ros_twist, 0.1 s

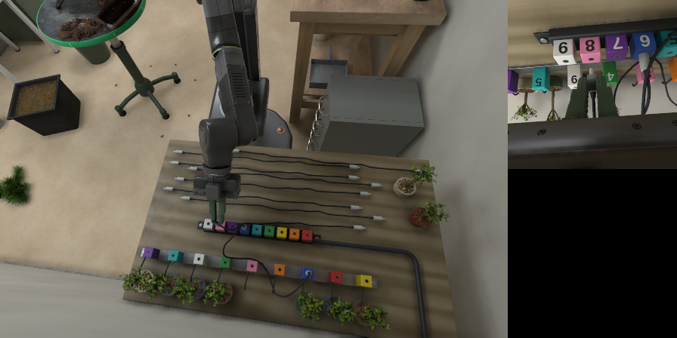R 644 66 83, 71 0 -71, 0 100 0, 10. Base. Camera 784 221 740, -40 -11 -91, -11 99 -7

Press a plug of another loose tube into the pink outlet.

twist: {linear: {x: 0.000, y: 0.000, z: 0.000}, angular: {x: 0.00, y: 0.00, z: 0.00}}
gripper: {position: 0.000}
cmd_vel: {linear: {x: 0.000, y: 0.000}, angular: {z: 0.00}}
